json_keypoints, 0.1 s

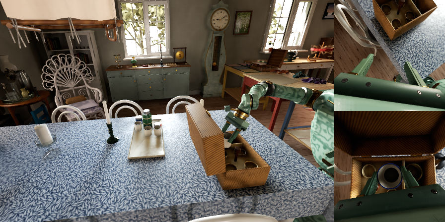R 745 -74 194, 49 9 -87, 20 -98 1, 57. L 493 205 255, 37 -36 -86, -71 -71 0, 80. Base. Camera 1109 563 683, -8 -89 -44, -99 11 -3
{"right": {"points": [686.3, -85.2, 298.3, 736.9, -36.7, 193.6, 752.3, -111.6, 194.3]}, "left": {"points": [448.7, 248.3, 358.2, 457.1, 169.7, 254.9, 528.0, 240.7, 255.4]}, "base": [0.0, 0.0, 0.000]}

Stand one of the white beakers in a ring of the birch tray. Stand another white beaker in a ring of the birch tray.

{"right": {"points": [694.7, -82.3, 284.0, 746.6, -36.5, 179.8, 760.9, -106.1, 180.5]}, "left": {"points": [448.9, 248.3, 357.6, 457.1, 169.7, 254.3, 528.0, 240.6, 254.7]}}
